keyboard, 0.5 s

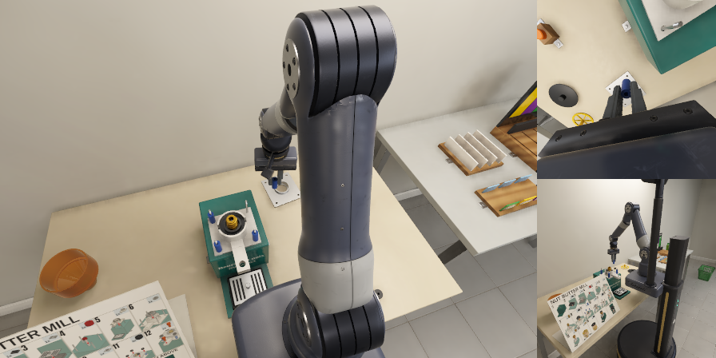R 19 628 474, 0 100 1, -100 0 -4, 16. Base. Head -17 53. Camera 850, 0 80 61, 100 0 0

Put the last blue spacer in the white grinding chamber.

> a73 r54 s58 i1 x5
